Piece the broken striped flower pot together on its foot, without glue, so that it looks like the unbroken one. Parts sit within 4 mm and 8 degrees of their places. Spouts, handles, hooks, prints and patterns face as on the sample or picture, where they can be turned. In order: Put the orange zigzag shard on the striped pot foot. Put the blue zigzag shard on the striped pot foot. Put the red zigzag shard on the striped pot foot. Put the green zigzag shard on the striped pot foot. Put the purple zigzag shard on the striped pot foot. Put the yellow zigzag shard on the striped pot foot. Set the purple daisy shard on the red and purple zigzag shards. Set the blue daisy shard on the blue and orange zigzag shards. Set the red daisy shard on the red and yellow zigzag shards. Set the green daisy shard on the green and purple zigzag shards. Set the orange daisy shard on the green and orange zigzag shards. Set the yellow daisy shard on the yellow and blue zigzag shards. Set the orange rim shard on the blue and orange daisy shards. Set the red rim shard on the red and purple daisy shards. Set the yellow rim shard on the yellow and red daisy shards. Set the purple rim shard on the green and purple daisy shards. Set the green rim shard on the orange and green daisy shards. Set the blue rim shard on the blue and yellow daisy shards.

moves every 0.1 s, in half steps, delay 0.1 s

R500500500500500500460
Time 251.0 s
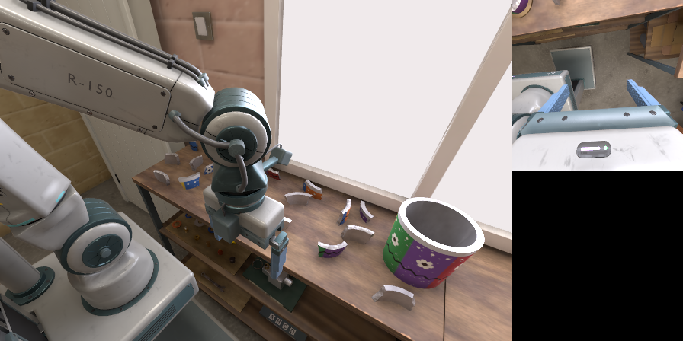C537 R493586305501600500580500439110e411496300

R505502505500506500460
R511506511500514500460
R523512523500528500468
R536518532500542500500
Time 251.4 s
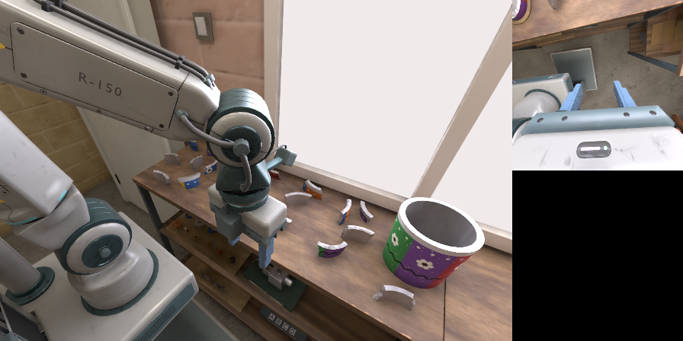C537 R495587307501600500573500431038e414495304

R550526544502558499500
R559530554501570498500
R564534559502576499500
R565534561502578499500
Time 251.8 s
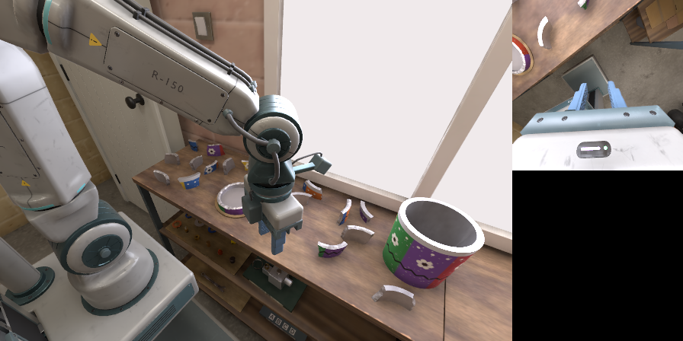C537 R507593318501600501532500405038e429494321

R567534562502580499500
R565534561502580499500
R565534561502578499500
R567534560502578499500
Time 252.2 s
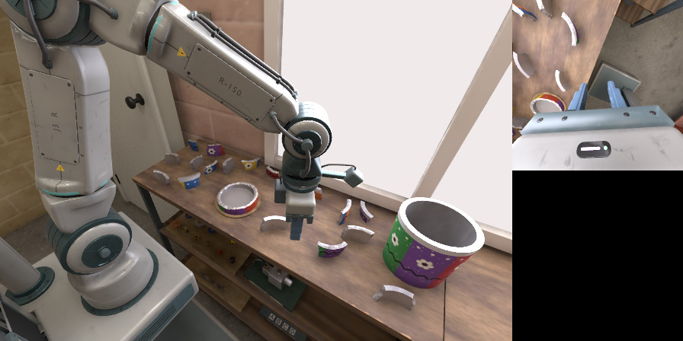C537 R521601331501600501475501403038e444500340

R565534561501580498500
R565534561502580499500e554552581
R565532561504578499500e553558579
R567534560504578499500e551560571
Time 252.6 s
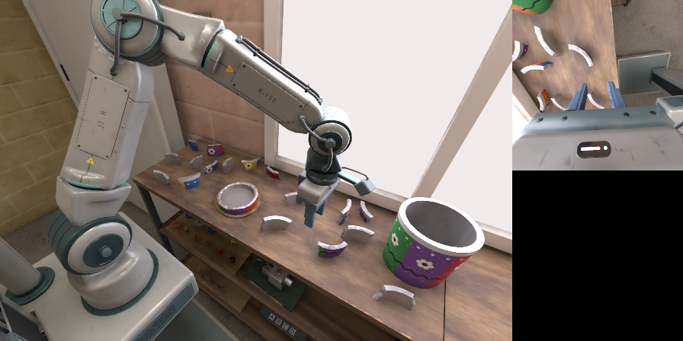C537 R535608344502600501425502433038e456511357

R567534560504578499500
R567534560502580499500
R567534560502580499500
R565534561504580501500
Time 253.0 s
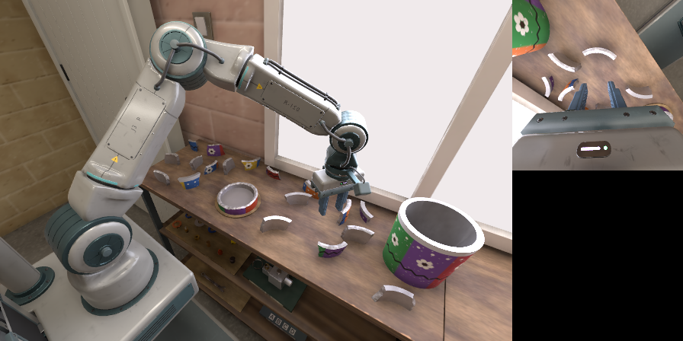C537 R549615357503600502401503486038e466526370

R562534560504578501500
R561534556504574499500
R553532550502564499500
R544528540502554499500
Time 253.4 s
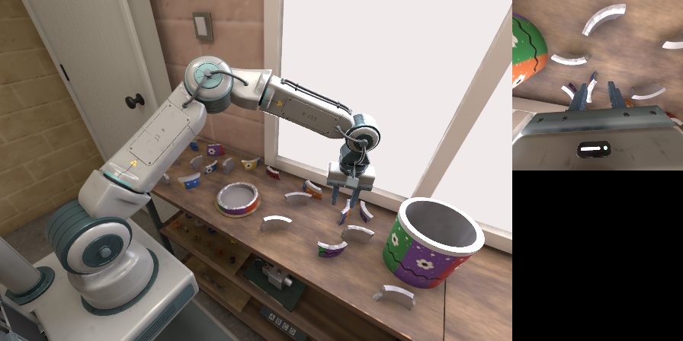C537 R562622369503600502408502538038e475541376

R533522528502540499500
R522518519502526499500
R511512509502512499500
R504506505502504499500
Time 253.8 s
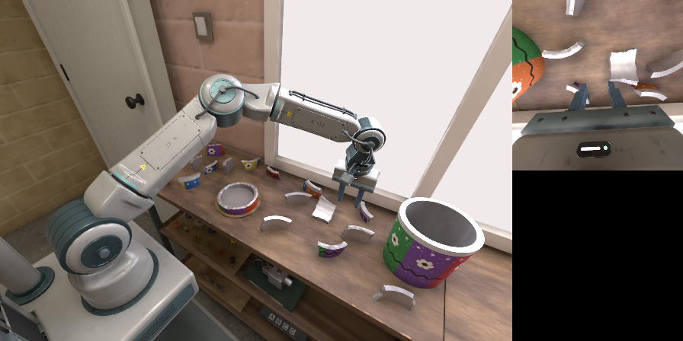C537 R567626374503600503418501557038e479547378

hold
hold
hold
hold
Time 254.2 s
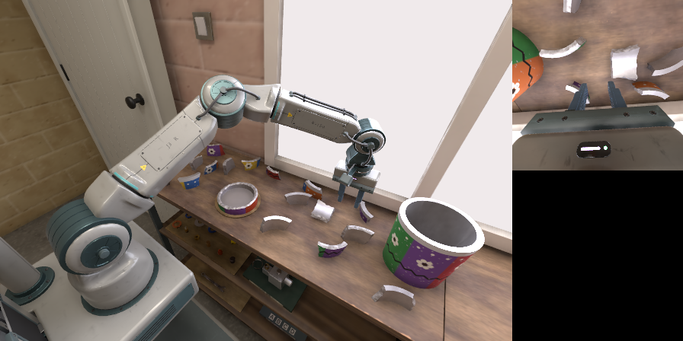C537 R567626374504600503418501557038e479547378

hold
R496500499501494498490
R491502496505484495500
R484502494510472491500e482472497
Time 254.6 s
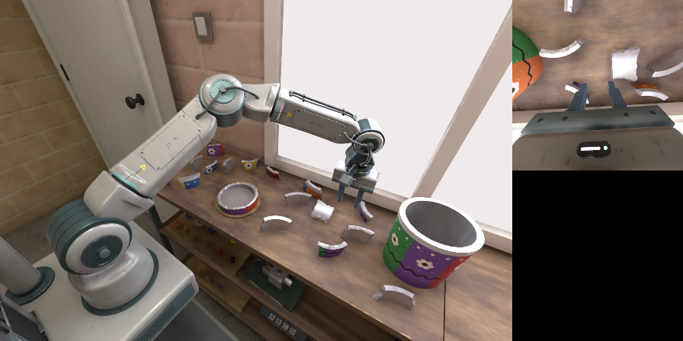C537 R566627374505600505415502553028e478545377

R477504492513462488500
R469506492516450481500
R462506490516440475500
R459506488515436471500
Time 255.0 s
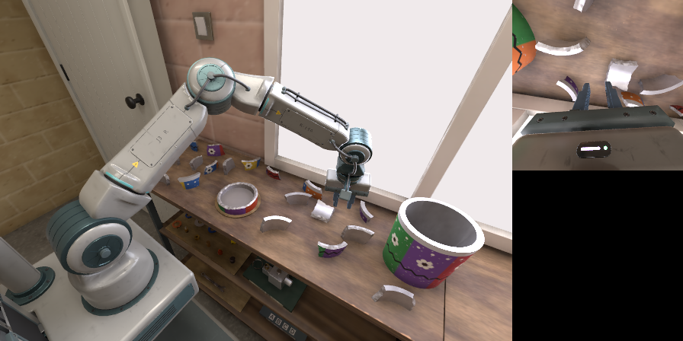C537 R560628372514597519403510521028e472534373

R459506488514436467500
R459506488513436463500e485440438
R459506487510438460500
R459506488507440459500
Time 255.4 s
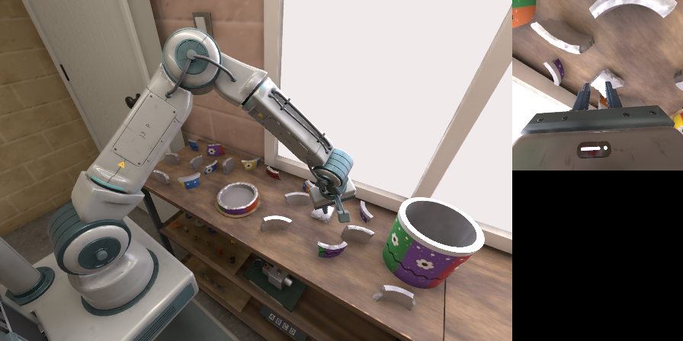C537 R552629370525590535407532483028e470524363

R461504488505442457500
R463504487505446457500
R464506489503452458500e505490472
R471506493502460462500e506500490
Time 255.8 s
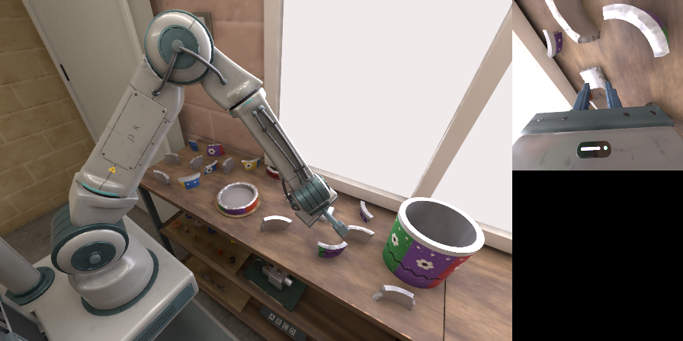C537 R543630367535578552438561450028e470516349

R479506498499468467500e510506497
R490510501500478477500
R497510503500488485500
R499508504500494494500
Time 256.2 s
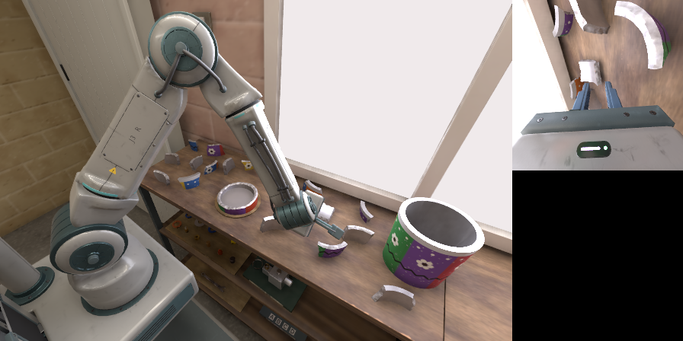C537 R540632367539571558460570442028e472517349

R499502502
hold
hold
R503502503
R507504509500498500500
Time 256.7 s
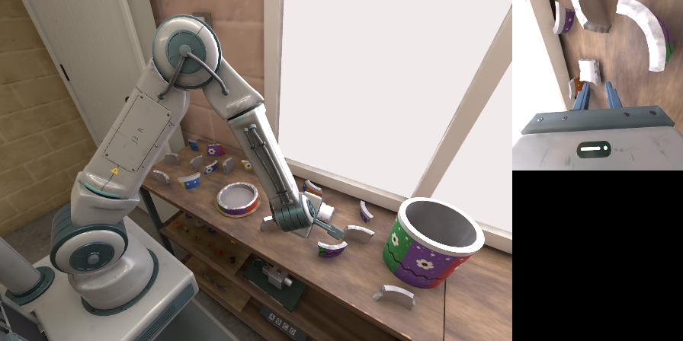C537 R540633367539571559461571441028e472518350

R512510513
R515516517500498500500
R516518519
R513518517500498500500
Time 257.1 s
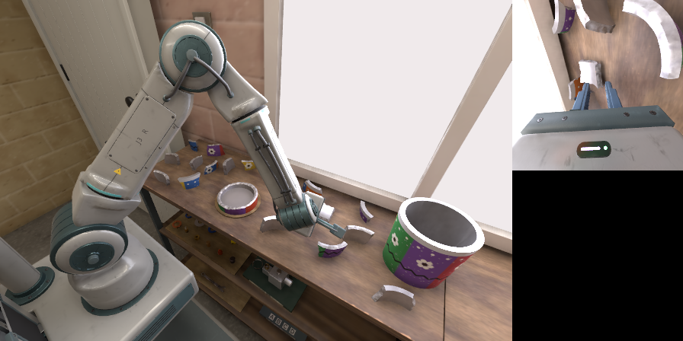C537 R543635370538571560462571441028e475521352

R510512512
R506508507
R501504504
hold
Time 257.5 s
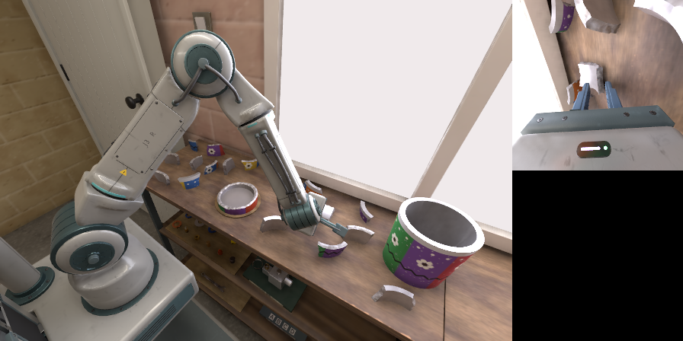C537 R544638373538571560462571441028e476523353

hold
hold
R500502500
R500504500
R500508500
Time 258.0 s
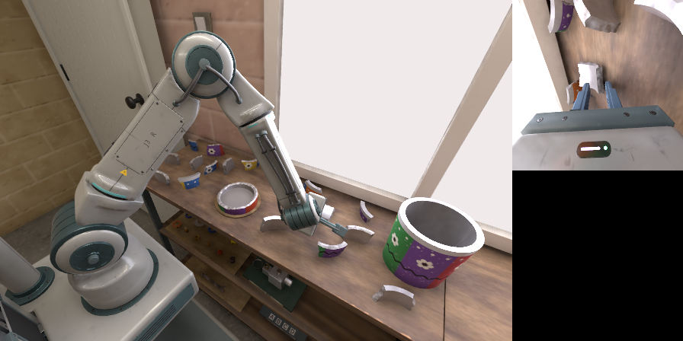C537 R544638373538571560462571441028e477523353

R500508500
R500510500
R500508500
R500500500
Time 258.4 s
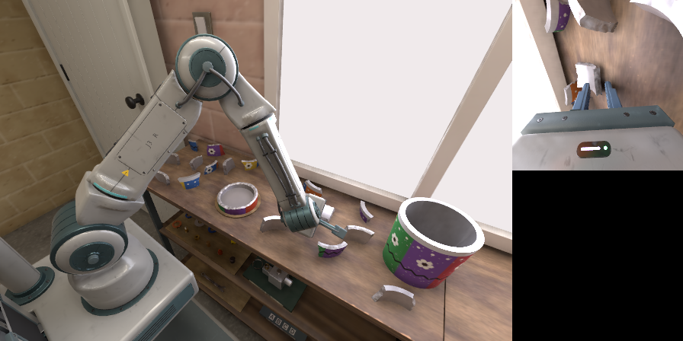C537 R544639373538570560462571441028e478524354

hold
hold
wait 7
R503500503
R506500507
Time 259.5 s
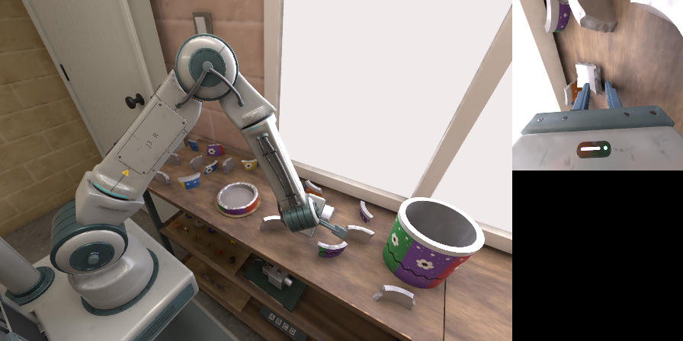C537 R544639373538571560462571441028e477524354

R507500510
R508500514
R508500514
R511500516
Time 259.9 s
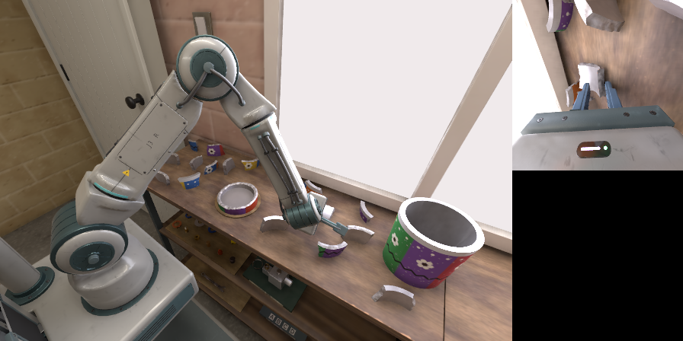C537 R546639375538571560462571440029e477525355

R511500516
R508500512
R507500509
R504500507
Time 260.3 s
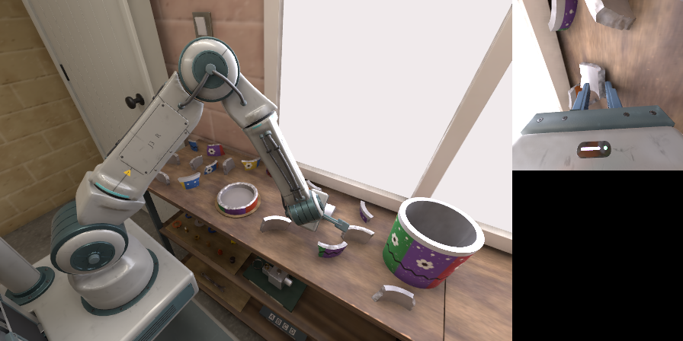C537 R547639378538571560462571440029e478525355

R504500505
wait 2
R500500500
hold
R500500500500500500495
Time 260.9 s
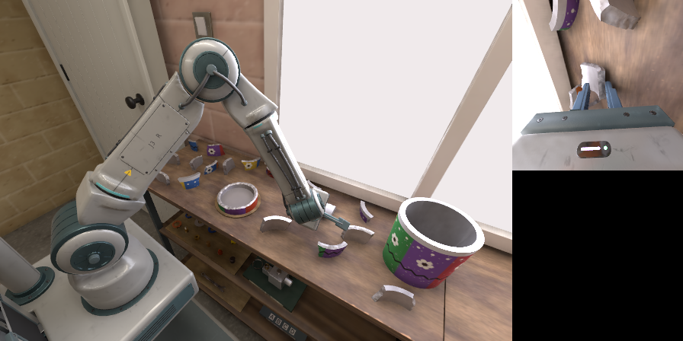C537 R548639379538571560462571441028e478526356

hold
R500500500500500500495
hold
R500500500500500500495
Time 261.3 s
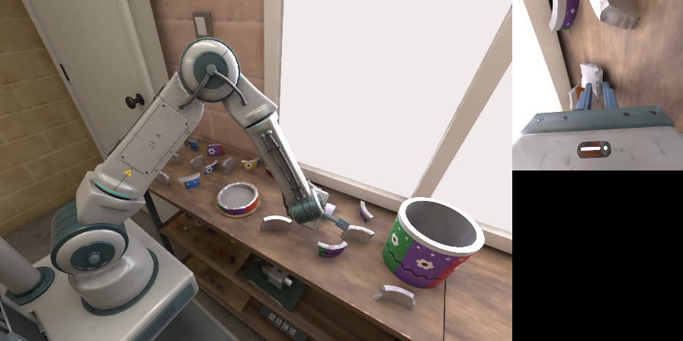C537 R548639379538571560462571440020e478526356

hold
R500500500500500500495
hold
hold
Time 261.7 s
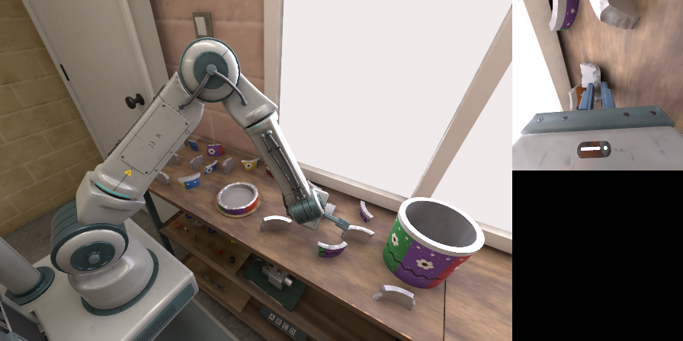C537 R548639379538571560462571441013e478526356

hold
R500500500500500500496
hold
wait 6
R500492500498500501490
